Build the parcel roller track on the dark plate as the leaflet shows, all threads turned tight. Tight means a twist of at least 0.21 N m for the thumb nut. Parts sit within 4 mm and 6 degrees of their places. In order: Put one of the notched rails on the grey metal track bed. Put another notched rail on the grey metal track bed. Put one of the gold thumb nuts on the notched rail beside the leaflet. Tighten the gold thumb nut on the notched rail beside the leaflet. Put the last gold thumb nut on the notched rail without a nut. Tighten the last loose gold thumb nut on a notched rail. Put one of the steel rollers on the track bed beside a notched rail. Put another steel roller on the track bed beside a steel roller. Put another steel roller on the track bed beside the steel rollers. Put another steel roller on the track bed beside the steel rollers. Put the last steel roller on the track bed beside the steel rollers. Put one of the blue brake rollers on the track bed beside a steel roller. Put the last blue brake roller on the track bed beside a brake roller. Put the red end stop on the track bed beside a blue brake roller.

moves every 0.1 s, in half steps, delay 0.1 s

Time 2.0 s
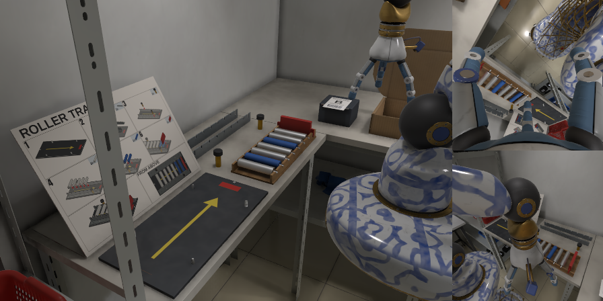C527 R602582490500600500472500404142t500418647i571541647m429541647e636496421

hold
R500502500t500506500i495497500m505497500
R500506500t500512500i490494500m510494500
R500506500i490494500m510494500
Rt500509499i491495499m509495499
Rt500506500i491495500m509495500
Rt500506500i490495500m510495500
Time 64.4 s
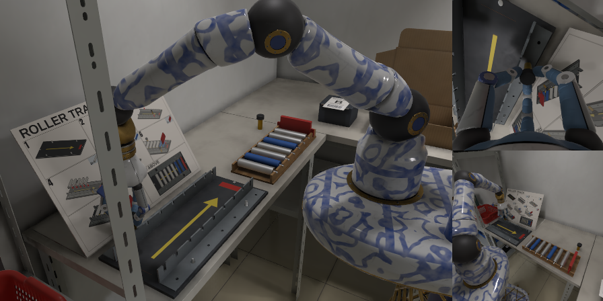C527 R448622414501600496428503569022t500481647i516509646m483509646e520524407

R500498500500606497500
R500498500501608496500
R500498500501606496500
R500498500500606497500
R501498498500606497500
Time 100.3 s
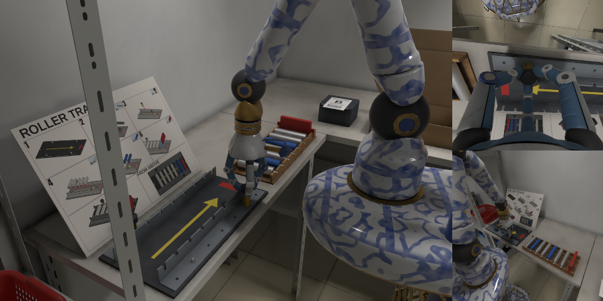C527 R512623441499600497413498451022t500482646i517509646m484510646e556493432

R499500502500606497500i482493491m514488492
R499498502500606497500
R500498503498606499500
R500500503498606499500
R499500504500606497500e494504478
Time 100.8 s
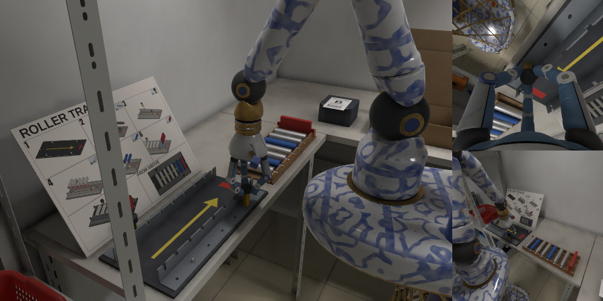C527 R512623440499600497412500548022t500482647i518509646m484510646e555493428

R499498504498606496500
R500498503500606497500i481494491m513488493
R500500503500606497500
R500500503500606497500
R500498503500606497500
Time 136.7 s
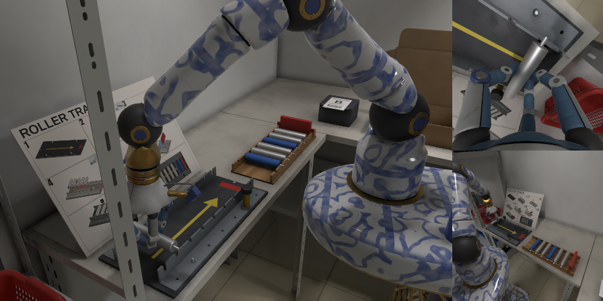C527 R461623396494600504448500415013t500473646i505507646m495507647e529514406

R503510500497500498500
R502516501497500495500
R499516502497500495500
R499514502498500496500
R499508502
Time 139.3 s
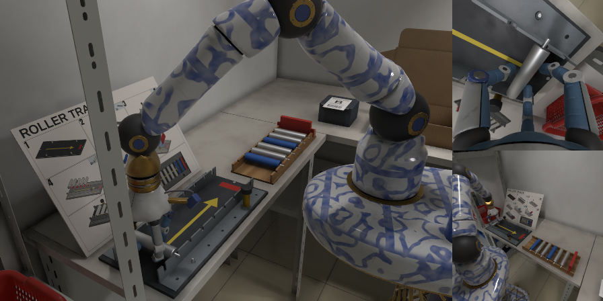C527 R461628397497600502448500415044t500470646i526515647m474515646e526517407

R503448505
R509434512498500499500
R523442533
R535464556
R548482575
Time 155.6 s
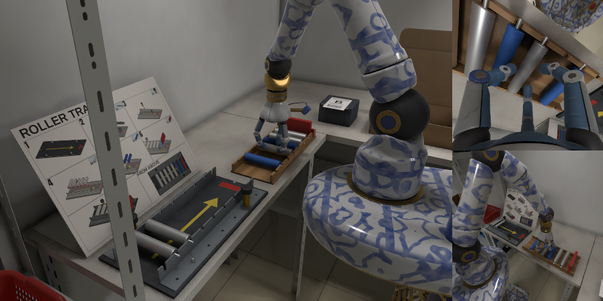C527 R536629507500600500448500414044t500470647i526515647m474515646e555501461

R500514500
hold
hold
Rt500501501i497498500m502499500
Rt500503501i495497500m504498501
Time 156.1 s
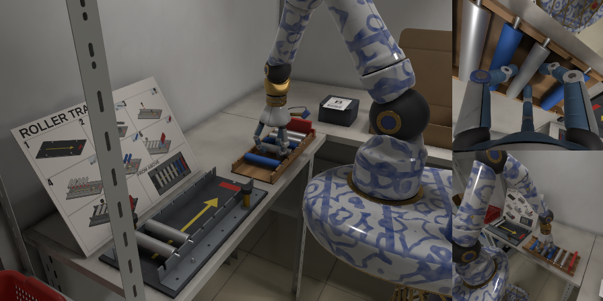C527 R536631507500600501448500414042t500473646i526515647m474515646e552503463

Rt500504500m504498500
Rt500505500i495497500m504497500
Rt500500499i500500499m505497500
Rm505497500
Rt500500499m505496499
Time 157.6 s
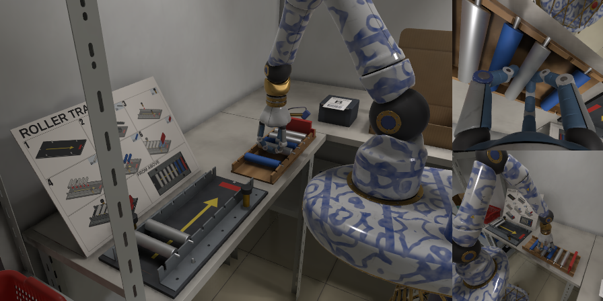C527 R536631507500600500448500414015t500475646i508509641m496509641e552503463

R500496500
R500486500t500525488i490485491m512483489
R500472500
R500450500
R498432496i490485491m510482489
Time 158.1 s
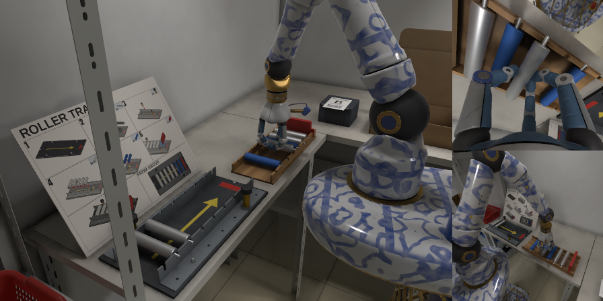C527 R536627507500600500448500414015t500475646i508509641m496509642e554501461

R486432482
R473444463
R457466438
R445486418t500526487i491485492m509482490
R438496408
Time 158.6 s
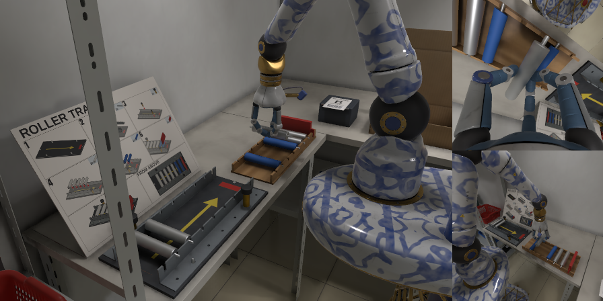C527 R529613497500600501448501414015t500475647i508508641m496508642e560494449

R436500407
R436500407
R436500407t500527486i492485492m508481490
R437500405
R438500408
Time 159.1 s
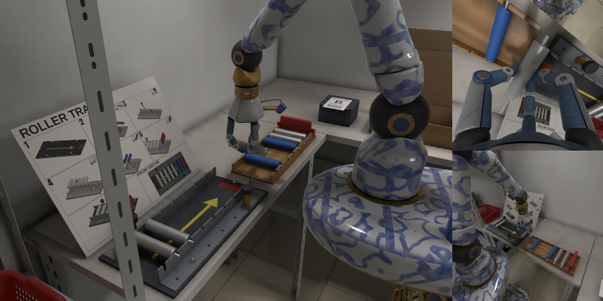C527 R511613471500600501448501414015t500475647i508508641m496508642e558493439

R438498408497500500500m507481491
R436498407
R437500405i493485493m506481491
R437500405e467514461
R438500408
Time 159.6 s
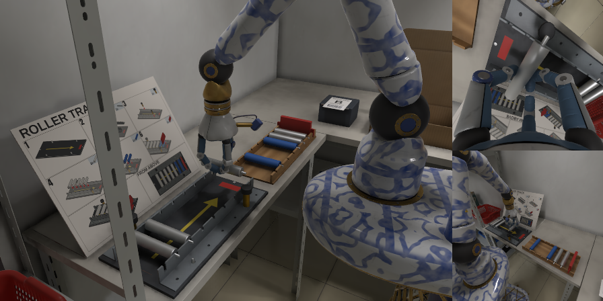C527 R494613446501600501448501414015t500474647i508508641m496508642e551495431

R438500408
R438500408i494484493m505480491
R441502410
R451514426
R462528445t500528485i495484494m504481492
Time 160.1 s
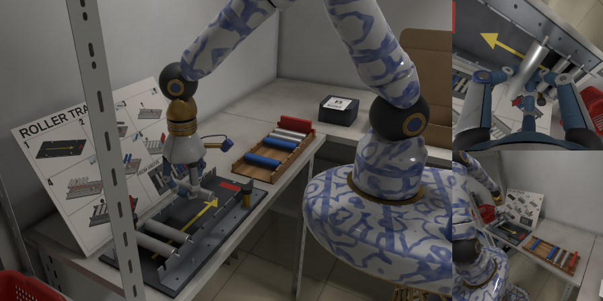C527 R477614421501600501448501414015t500474647i508508642m496508642e541501421

R479532471
R493530489
R498516499
Ri496484494m503480493
hold
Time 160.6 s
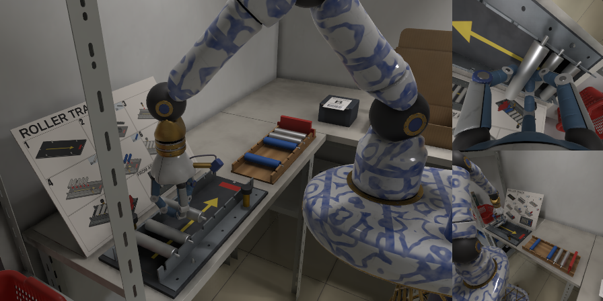C527 R473621416500600500448500414015t500474647i508508642m495508642e534506417

hold
hold
Ri497484494
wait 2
R500506500502500501500
R497512500502500504500
R497514500502502504500t500529484i498483494m502481493
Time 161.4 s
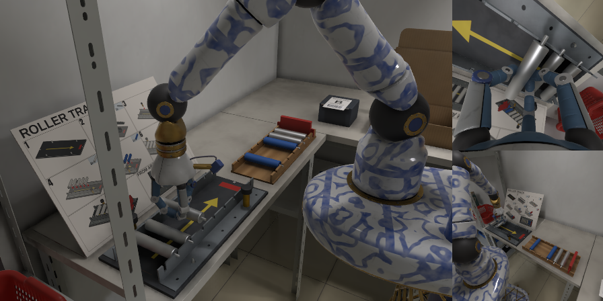C527 R473622416499600501448500414015t500474647i509507642m496507642e534506417

R499514502502502504500
R501510498
R502506497500500500500
R503510500498500496500
R502516501495500493500
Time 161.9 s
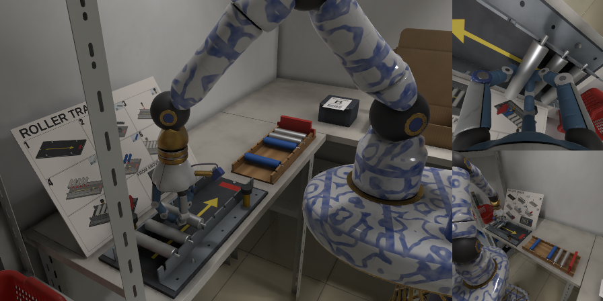C527 R473625415498600501448500415015t500473647i509507642m496507642e533507416

R499518502495500493500
R497514500498500496500
hold
R502502501
hold
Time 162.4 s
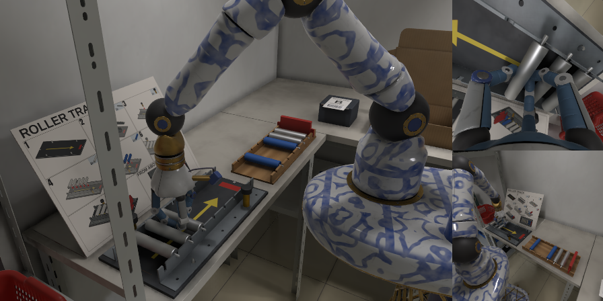C527 R472629415502600499448500415015t500473647i509507642m495507642e530510417

hold
R500500500t500523489i496491496m504489495
R500502500t500508497i499496499m501496499
Rt500499500i501500500m499500500
Rt500498500i501500500m498500500
R500500503t500498500i502500500m498500500
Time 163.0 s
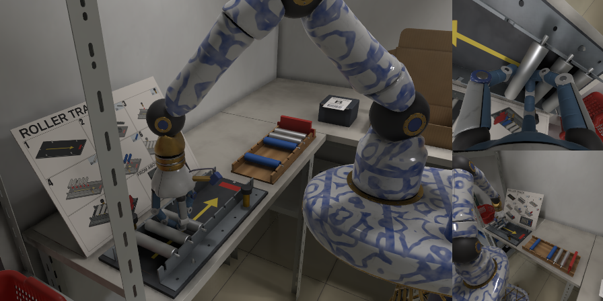C527 R473629416501600499448500415018t500472647i509508642m495508643e530510417

Rt500499500i503501500m497500500
R502500504t500495499i509503501m491503501
Rt500496500i514505503m481506503
R503500502t500498500i517506504m478507503
R503500502t500502500i517506504m478506503
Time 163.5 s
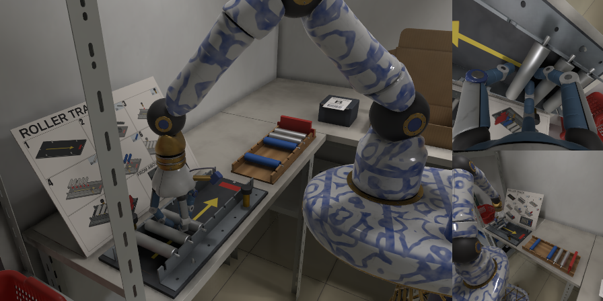C527 R473629416501600499448500415034t500467646i518512644m484512644e530510418

Rt500504500i514505503m483505502
Ri509504502
hold
Ri502503501m499502501
Ri500502501m501502501
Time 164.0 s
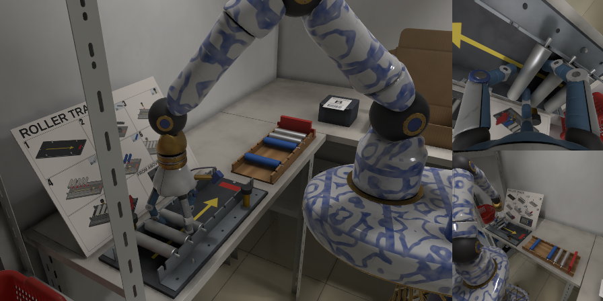C527 R473629417501600499448500415053t500471647i533516647m465516647e530510418

Ri498502501m504501501
Ri496502500m505501500
R498492499i495501500m507500500
R498478499i494501499m507500500
R502456501i495500499m506499500
R507434508i497498499m503498499
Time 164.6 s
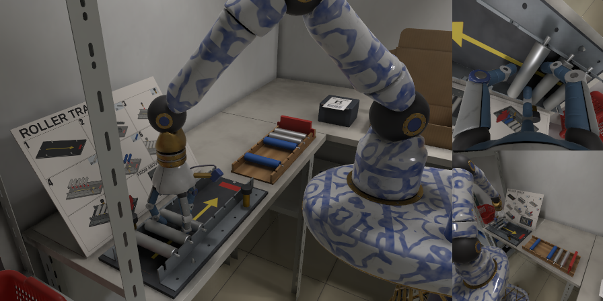C527 R473627416501600499448500415048t500471647i529517648m471517647e531509418

R517438526
R530456546
R542476566
R553490582e535476527
R558498588e533480526
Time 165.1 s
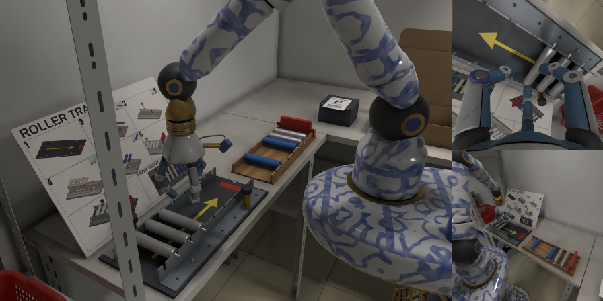C527 R479614426501600499448500415043t500471647i526515647m474515646e541500423

R559500590
R559500590
R559500590
R559498590503498500500
R559498590
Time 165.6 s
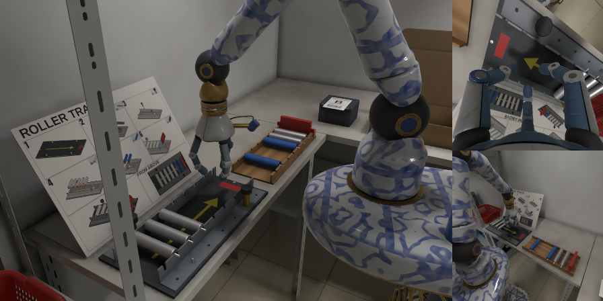C527 R496614450501600499448499415043t500471647i526515647m474515646e550496432

R559500590
R559500590
R559500587
R561500588
R559500590
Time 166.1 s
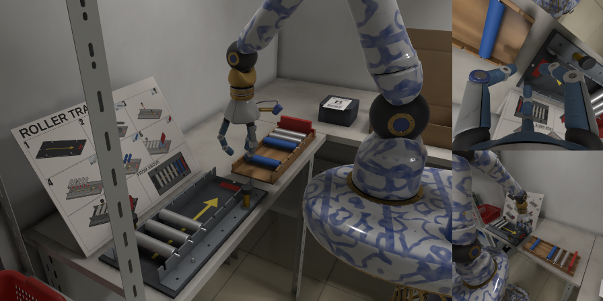C527 R512614474501600499449500414043t500471647i526515647m474515646e557494440

R559498590
R559498590
R561500588
R559500590502500501500e500510536
R561500588
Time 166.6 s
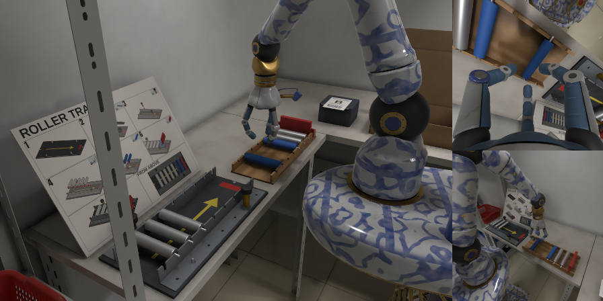C527 R528614498501600499448500414043t500471647i526515647m474515646e560495450

R561500588503500500500
R559502587
R547514570
R535530553
R519534530
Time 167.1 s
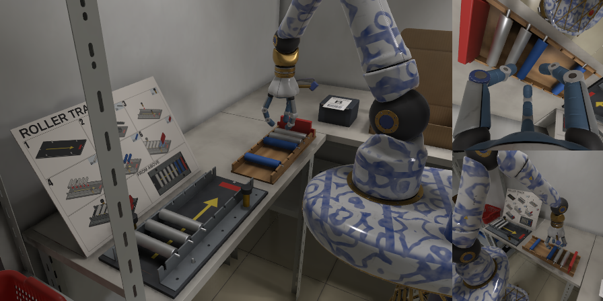C527 R544615521500600499449500414043t500471647i526515647m474515646e560499462

R509530512
R502518501
hold
hold
R500500500
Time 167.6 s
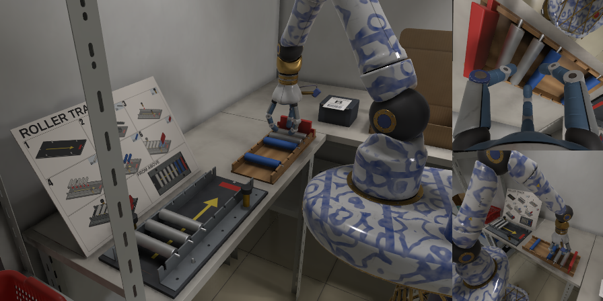C527 R546621525500600500448500414043t500471647i526515647m474515646e559503468

hold
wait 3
R500512500
R500526500
R500532500
R502534501
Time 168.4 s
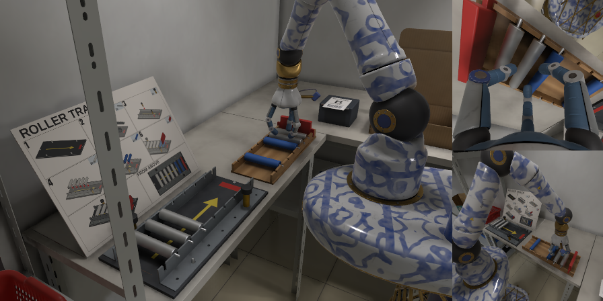C527 R546625525500600500448500414043t500471647i526515647m474515646e558504469

R502532501
R500524500
R500514497
hold
R500502500499500502500t500497501m500502501
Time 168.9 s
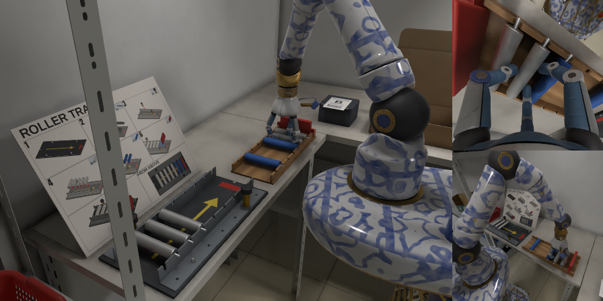C527 R546631525500600500448500414040t500473646i525513646m474513646e556507473

R500502500t500501501i498500500m502501501
Rt500503500i496499500m504500500
Rt500499500m505499500
Rt500498500i496499500m505499500
Ri495498500m505498500
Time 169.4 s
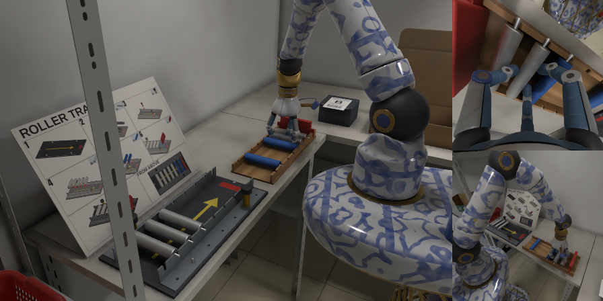C527 R546631525500600500448500414037t500474646i523512647m476512647e557507474

Rm505498500
Ri495498500m505498500
Ri495498500m506498500
Ri495497500m503499500
Ri495497499m501500499
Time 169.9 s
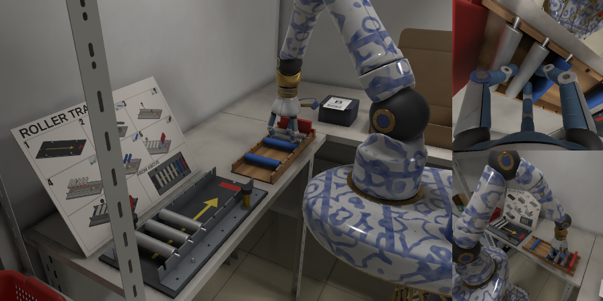C527 R546631525500600500449499414031t500473646i519511647m482511647e557507473

Ri494496499
Ri494496499
hold
Ri494495499
Ri494495499
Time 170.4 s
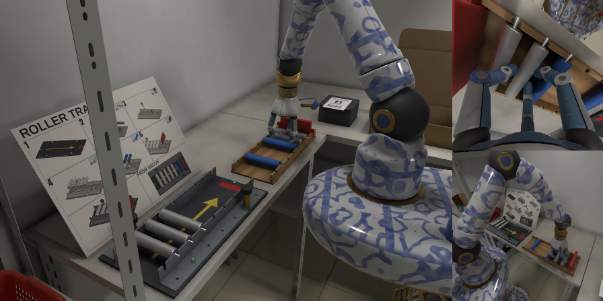C527 R546631525500600500448500414028t500473646i514510648m482511647e557507473

Ri494494499
Ri493494498
Ri493493498
Ri493493498
Rt500504499i492492495m505497498
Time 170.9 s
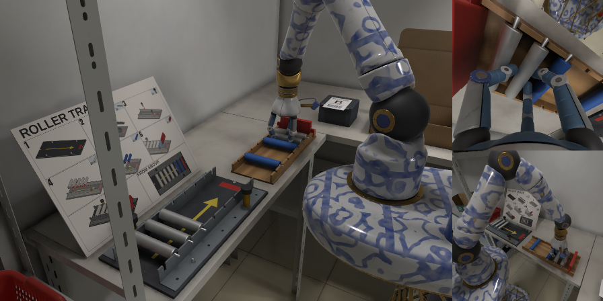C527 R546631525500600500448500414025t500472646i510509649m482510646e557507473

Rt500513496i482486487m516491492
Rt500521491i473481477m525485484
Rt500524489i473479475m525484482
Rt500525488i478479479m518485486
Ri479479480m517485487
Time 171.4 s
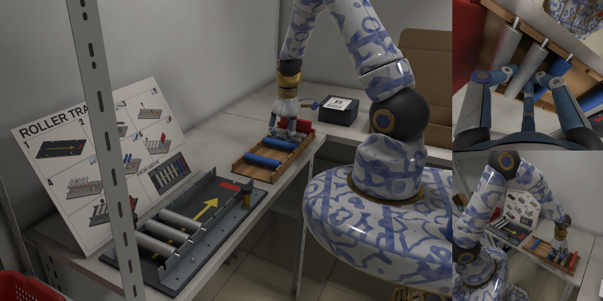C527 R546631524500600499449499414015t500473646i502508645m491508643e557507474

Ri480479481m516485488
hold
hold
hold
R500486503i481478481m516484488
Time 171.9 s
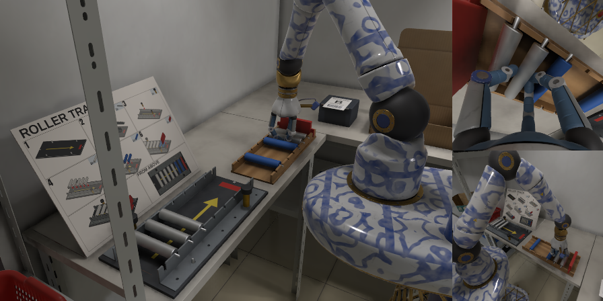C527 R546631524500600499449499414015t500474646i502508645m491508643e557507474

R500470503
R502448501
R498434496i482478482m515484488e510472462
R488434483
R476444466
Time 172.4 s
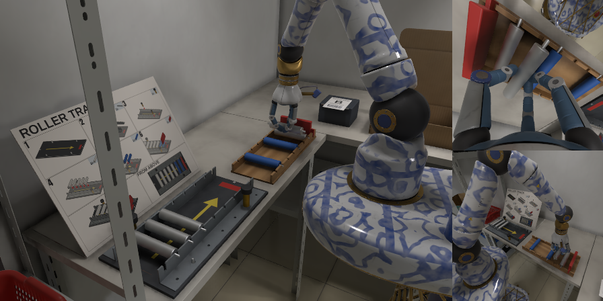C527 R546620524500600500448500414015t500473646i501507645m490507643e559503468

R460466441i484478482
R446486420
R438496411t500526487i485477483m515485488
R439498409
R439500409
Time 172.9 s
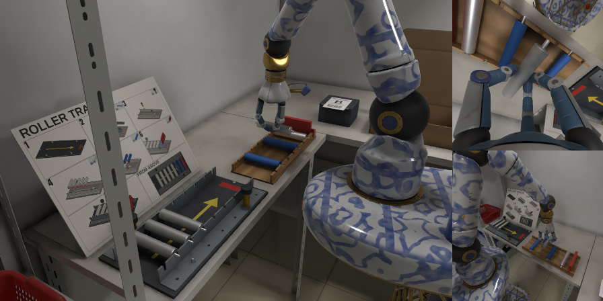C527 R533614505500600500448500414015t500472646i501506645m490506643e560496454

R438500408
R436500407t500527487i486478484m514486489
R439498409
R438500408
R438500408i487477484m513486489
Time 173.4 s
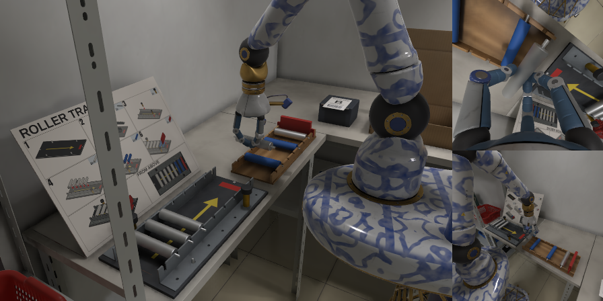C527 R516614480500600500449500414015t500472646i501506645m490506643e558493443

R439500409
R439498409
R438500408t500528486i488477485m512486490
R439500406e471510462
R439500406
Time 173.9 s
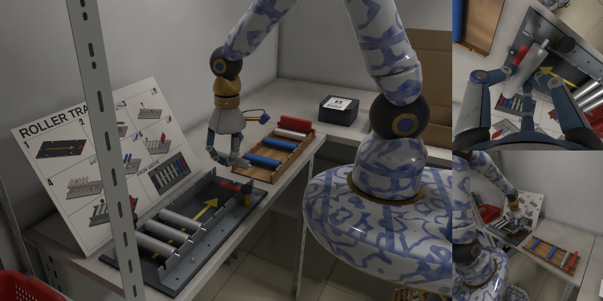C527 R499614455500600500449500414015t500471646i501506645m490505643e553494435

R439500409
R439500412i489476486m511486491
R442502412
R451514426500500500500
R464528446
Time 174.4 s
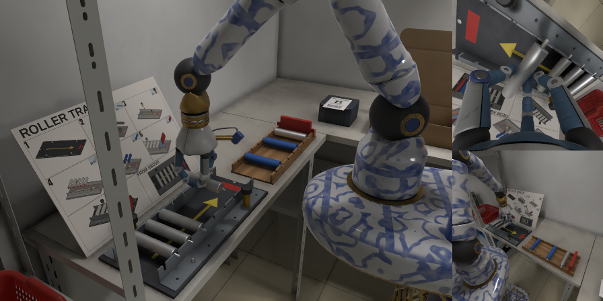C527 R483615431500600500448501414015t500471647i501506645m490505643e544499425

R481534472
R495528491
R498514499t500529485i490476485m510486491
R500506500
hold
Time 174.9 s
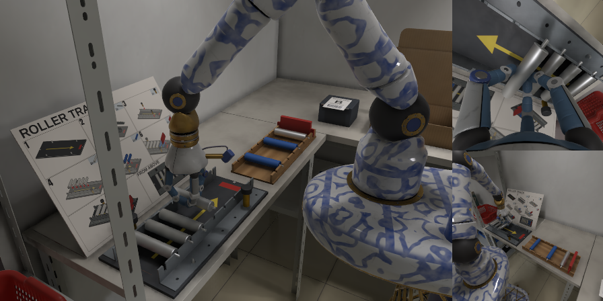C527 R479621426501600500448501414015t500471646i501506645m490505643e537503422

Ri491477486
hold
hold
Ri491477487m509485492
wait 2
R500500497502496504500
R499502494505492507500
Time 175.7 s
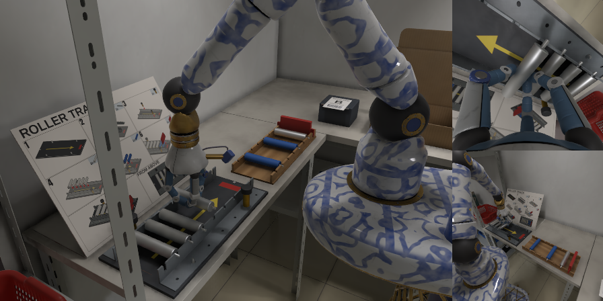C527 R479621426500600500448500414015t500471646i501506645m489505644e537503422

R502506494505490507500
R501510496503492505500
R502510497502496504500
R502508497
R501510498498500499500i492478488m508484492
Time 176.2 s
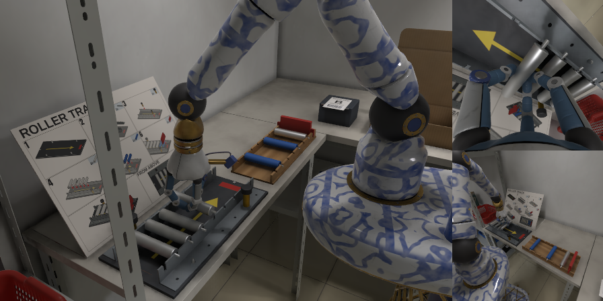C527 R479624424495600503454501411015t500471646i501506645m489505644e538503420

R500516500495500493500
R499516502496500492500
R499514502
R500508500
hold
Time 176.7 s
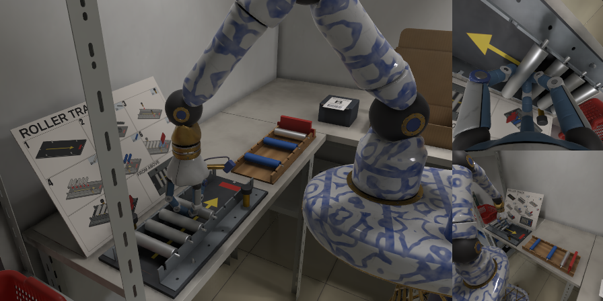C527 R479627424499600501454501411015t500471646i501506645m489505644e535506421

hold
R500502500t500523490i491485491m509492495
Rt500508497i497495497m502496498
R499502502t500499500i501500500m499500500
Rt500498500i501500500m499500500
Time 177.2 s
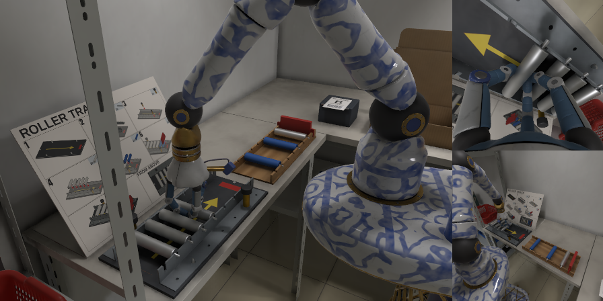C527 R479628424499600501454501411016t500471647i501506646m489506644e534506421

R502500501t500499500i502500500m498500500
R503500502t500499500i502500500m498500500
R503498505t500495500i508502500m492504501
R502498507t500493500i517505500m487507502
R503500505t500495500i525509500m485508502
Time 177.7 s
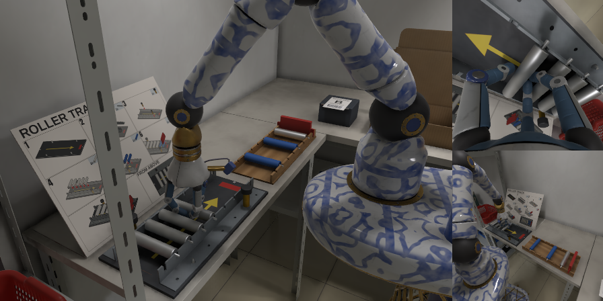C527 R479628425499600501454501411026t500466647i506510646m484509645e534506421

R503500505t500499500i526509499
Rt500503500i522506498m494504501
Rt500505500i508501500
Rt500505500i497498502m500501501
Rt500505500i492497502m501501500
